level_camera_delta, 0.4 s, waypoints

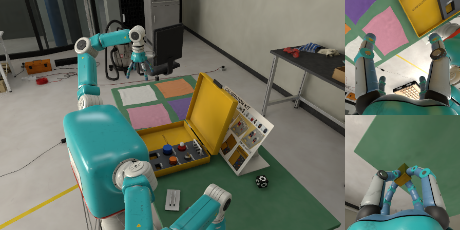R 130 862 510, 0 100 0, 92 0 40, 15, tips 0 -14 123, 21 0 123, 0 14 123, -20 0 123. L -178 594 1287, 0 100 0, 52 0 -86, 126, tips 0 73 123, 73 0 123, 0 -73 123, -73 0 123. Base. Camera 952, 0 56 83, 100 1 0

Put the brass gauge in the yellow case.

R536475628500501500485t500513493i483500492m500484491r517500492 L501500501 B500500500
